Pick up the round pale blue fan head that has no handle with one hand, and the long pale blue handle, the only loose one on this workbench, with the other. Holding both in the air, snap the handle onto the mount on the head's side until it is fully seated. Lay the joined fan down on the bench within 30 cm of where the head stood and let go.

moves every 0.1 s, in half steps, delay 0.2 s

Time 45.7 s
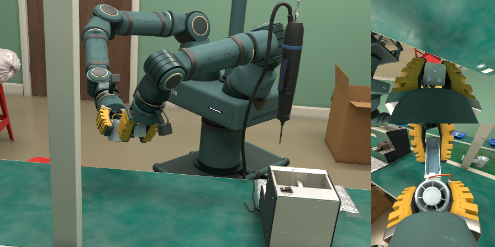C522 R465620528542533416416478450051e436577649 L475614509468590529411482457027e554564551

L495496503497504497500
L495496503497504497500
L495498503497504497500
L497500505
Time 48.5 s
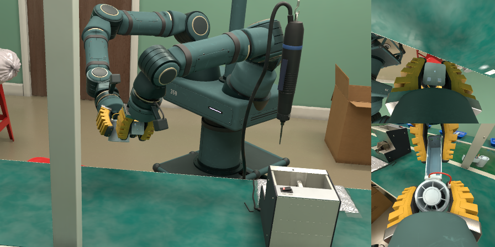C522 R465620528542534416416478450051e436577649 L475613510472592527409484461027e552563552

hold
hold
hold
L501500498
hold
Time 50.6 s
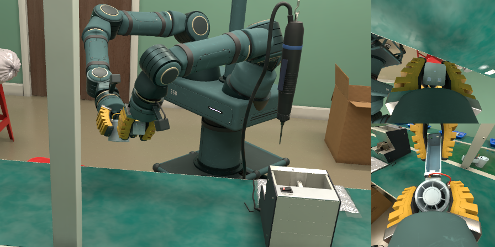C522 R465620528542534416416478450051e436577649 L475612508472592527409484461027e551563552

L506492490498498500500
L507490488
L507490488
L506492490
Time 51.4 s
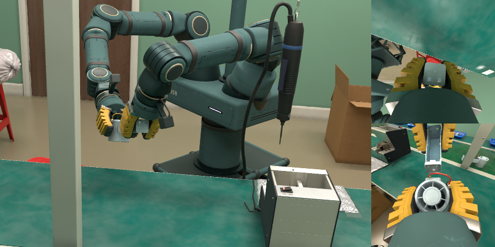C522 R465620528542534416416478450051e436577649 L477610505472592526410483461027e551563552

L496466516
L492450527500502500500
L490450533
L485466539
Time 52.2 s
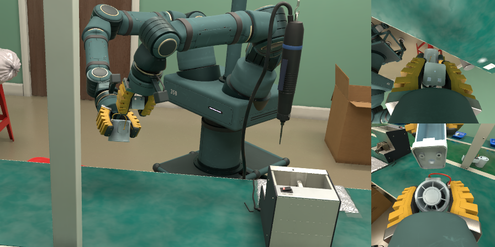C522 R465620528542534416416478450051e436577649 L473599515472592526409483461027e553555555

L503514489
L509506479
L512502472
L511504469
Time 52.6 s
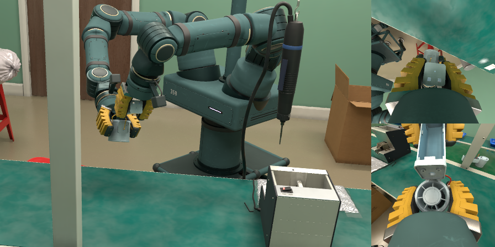C522 R465620528542534416416478450051e436577649 L473603515472592526409483461027e554556554

L511510469
L509516471
L508522473
L503528479
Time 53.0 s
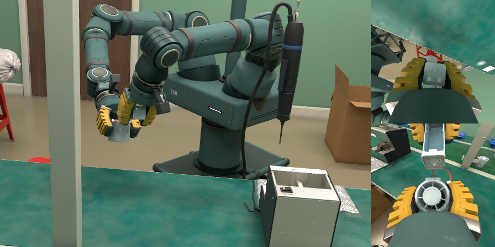C522 R465620528542534416416478450051e436577649 L475603509472592526409483461027e551559554

L501532485
L497532495
L495528503
L495520512
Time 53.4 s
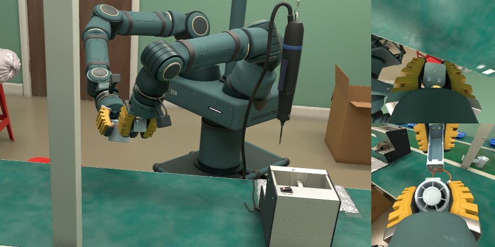C522 R465620528542534416416478450051e436577649 L476609505472592526409483461027e549564553

L498512515502498501500
L503504514503496503500
L507502511503496505500
L505500505503498503500
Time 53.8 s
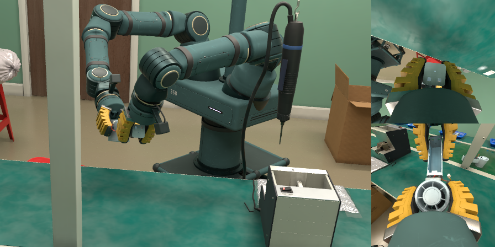C522 R465620528542534416416478450051e436577649 L475614507471592527410483460027e550565552

hold
hold
L500498500
hold
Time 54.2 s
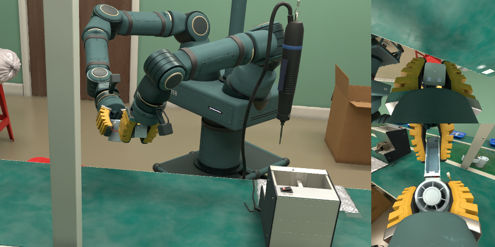C522 R465620528542534416416478450051e436577649 L476614508469591528411482459027e553564551

hold
hold
hold
hold
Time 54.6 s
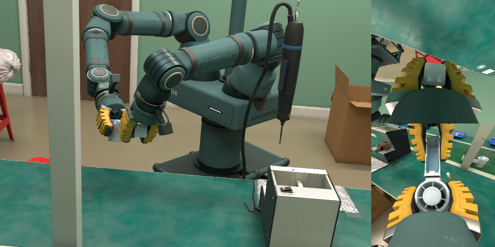C522 R465620528542534416416478450051e436577649 L476614508469591528411482459027e553564552

hold
hold
hold
hold
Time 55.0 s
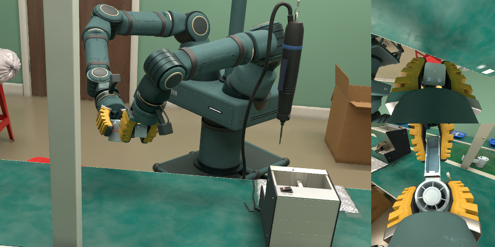C522 R465620528542534416416478450051e436577649 L476614508469591528411482459027e553564552

hold
hold
hold
L499500504502500500500
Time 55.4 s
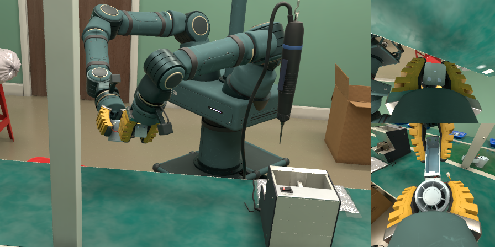C522 R465620528542534416416478450051e436577649 L476614508469591528411482459027e553564552

L498502507502498501500
L496502507
L497502505
L497500505
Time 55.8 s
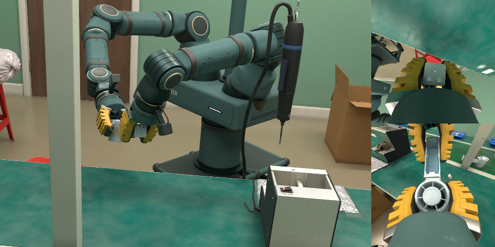C522 R465620528542534416416478450051e436577649 L476614509468591528411482458027e554564551

L497498503
L496496501
L494496501
L495496503500502498500
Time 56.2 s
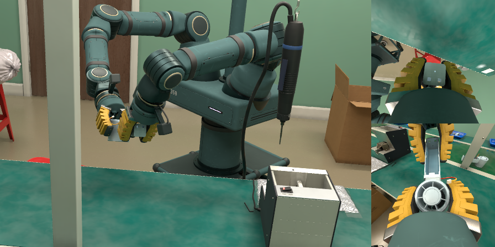C522 R465620528542533415416478450051e436577649 L475614509468590528411482458027e554564551

L495496503500502498500
L495496503497502497500
L495496503497504497500
L495498503497504497500
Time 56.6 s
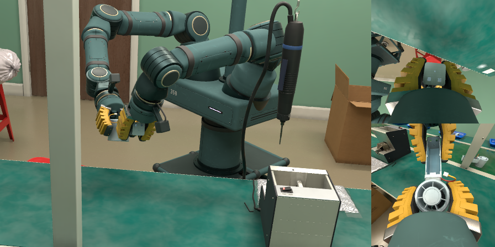C522 R465620528542533415416478450051e436577650 L475613509469591528410483459027e553564552

hold
L499502504500500498500
L499504504
hold
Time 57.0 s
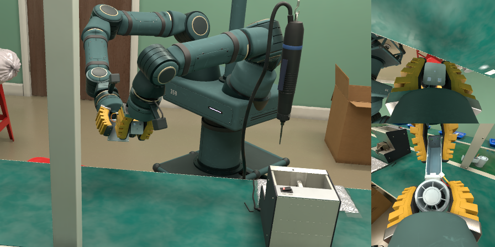C522 R465620529542533415416478450051e436577650 L474613509472592526409484461027e551563552

hold
L499502504
hold
L497502505500502500500
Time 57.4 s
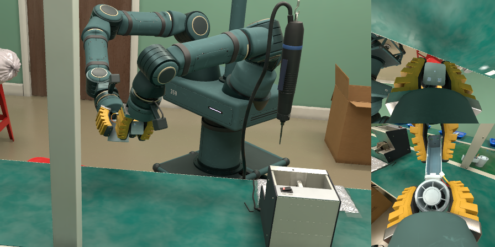C522 R465620529542534416416478450051e436577650 L474613510473593526409484461027e551563552

hold
hold
hold
hold
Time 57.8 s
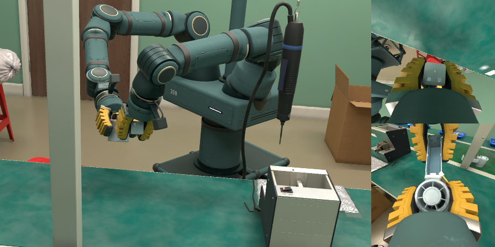C522 R465620529542534415416478450051e436577650 L474613510473593526409484461027e551563552

hold
L498504507
L496506509
L493506514
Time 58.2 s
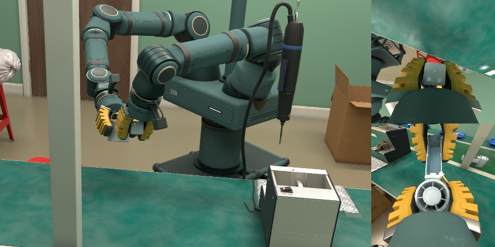C522 R465620529542534416416478450051e436577650 L474613510473593526409484461027e551563552

L492508516
L490508517
L490508517
L490508517
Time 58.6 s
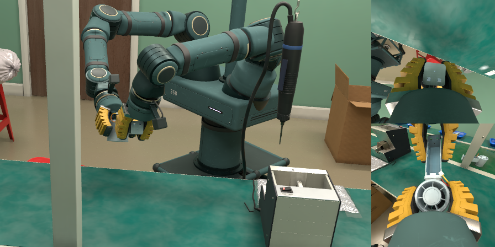C522 R464621529542534416416478450051e436578650 L474613511472593525409484461027e552562552

hold
hold
hold
hold
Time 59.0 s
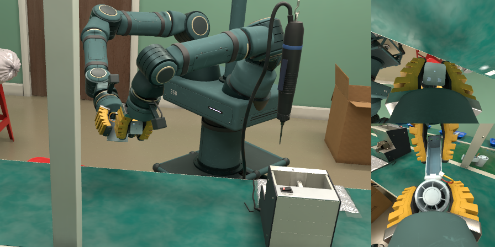C522 R464621530542534416416478450051e435578651 L474613511472593525409484461027e552562552

hold
hold
hold
hold
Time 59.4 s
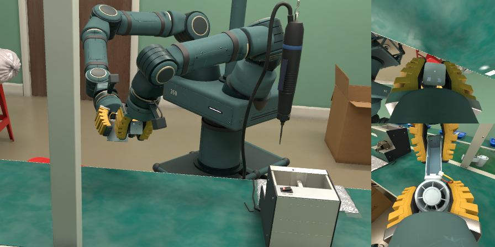C522 R464621530542534416416478450051e435578651 L474613511472593525409484461027e552562552

hold
hold
hold
hold
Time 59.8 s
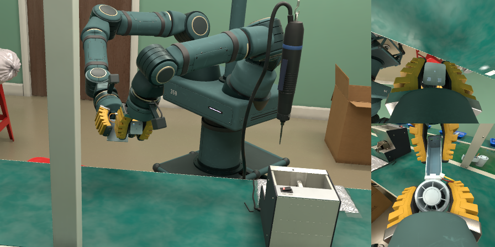C522 R464621530542534416416478450051e435578651 L474614511472593525409484461027e552562552

hold
hold
hold
hold
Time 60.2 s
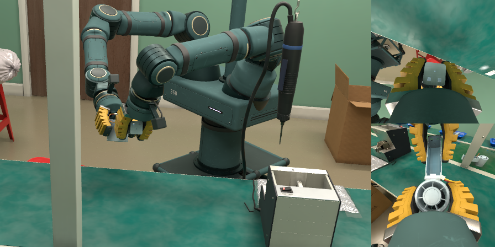C522 R464621530542534416416478450051e435578651 L473613511472593525409484461027e552562552

hold
hold
L495506512
L498504507
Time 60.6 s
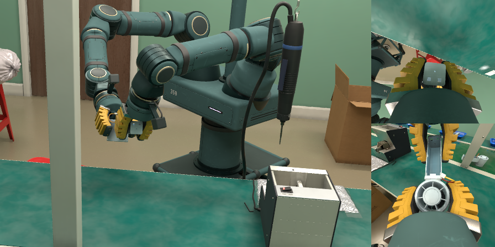C522 R464621530542534416416478450051e435578651 L473614511472593525409484461027e552562552

L500502502
L501498498
L503498495
L503498495
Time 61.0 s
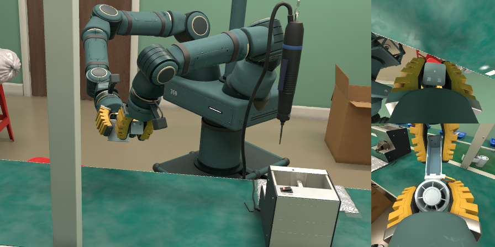C522 R465620529542534416416478450051e436577650 L474613510473593525409484461027e552562552

L503500497
L501498498
L501498498
hold
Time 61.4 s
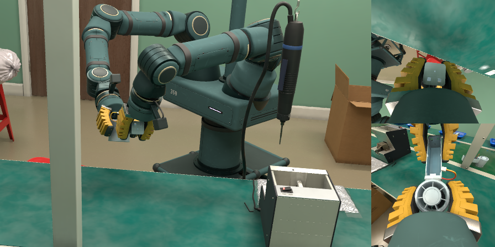C522 R465620528542534416416478450051e436577649 L475613509473593526409484461027e551563552

hold
hold
hold
hold
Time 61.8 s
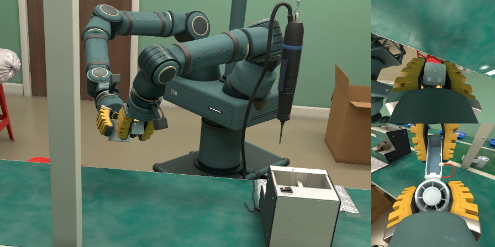C522 R465620528542534416416478450051e436577649 L475613509473593526409484462027e551563552

hold
R500500500
hold
hold
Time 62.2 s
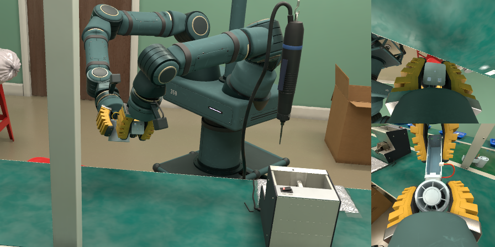C522 R465620528542534416416478450051e436577649 L475613509473593526409484462027e551563552

hold
hold
hold
hold
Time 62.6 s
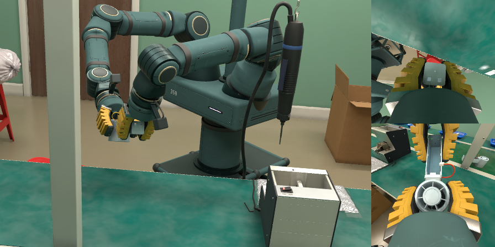C522 R465620528542534416416478450051e436577649 L475613509473593526409484462027e551563552

hold
hold
hold
hold
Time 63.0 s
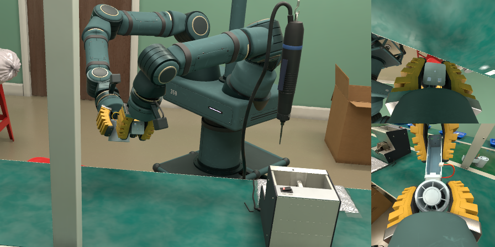C522 R465620528542534416416478450051e436577649 L475613509473593526409484462027e551563552

hold
hold
hold
hold
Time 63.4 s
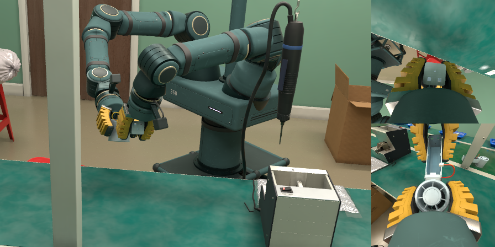C522 R465620528542534416416478450051e436577649 L475613509473593526409484462027e551563552

hold
hold
hold
hold
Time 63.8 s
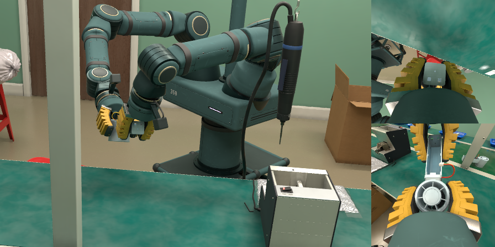C522 R465620528542534416416478450051e436577649 L475613509473593526409484462027e551563552

hold
hold
hold
hold
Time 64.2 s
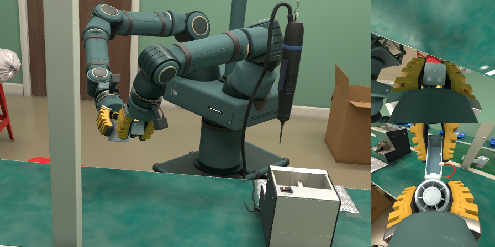C522 R465620528542534416416478450051e436577649 L475613509473593526409484462027e551563552

hold
hold
hold
hold
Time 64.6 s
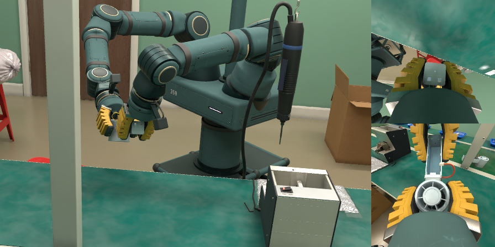C522 R465620528542534416416478450051e436577649 L475613509473593526409484462027e551563552

hold
hold
hold
hold
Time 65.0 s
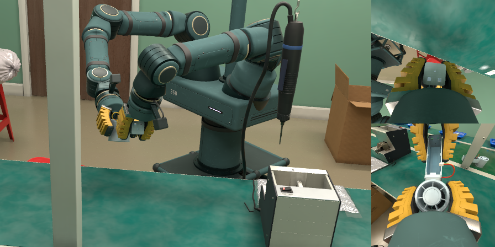C522 R465620528542534416416478450051e436577649 L475613509473593526409484462027e551563552

hold
L504496493
L507490486
L504478484500498500500
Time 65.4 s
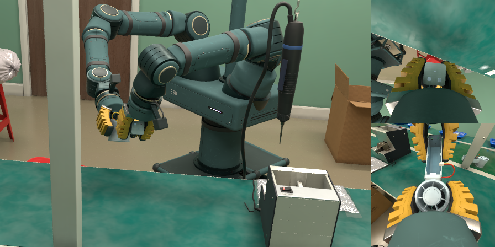C522 R465620528542534416416478450051e436577649 L475613509473593526409484462027e551563552

L501464487
L494450501500498502500
L485444516503498503500
L483456525505496503500
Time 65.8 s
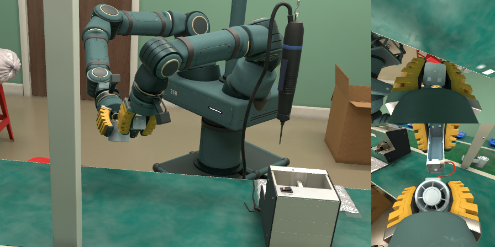C522 R465620528542534416416478450051e436577649 L476607506472593526409484461027e549562553

L486476526505494505500
L490500519505494505500
L494518510505496505500
L495528497
